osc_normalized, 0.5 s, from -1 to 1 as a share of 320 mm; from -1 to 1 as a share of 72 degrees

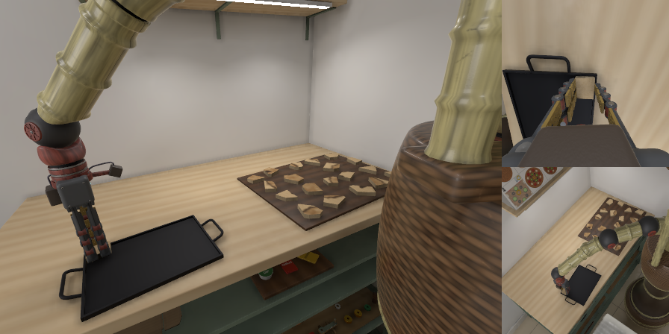R 230 756 32, 0 0 -100, 82 58 0, 39. Base. Camera -232 392 385, 93 -1 -36, -3 -100 -5

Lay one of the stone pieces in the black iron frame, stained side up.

[-0.002, -0.001, -0.001, 0.000, 0.003, 0.000, 0.19, 0.000, 0.000, 0.000]
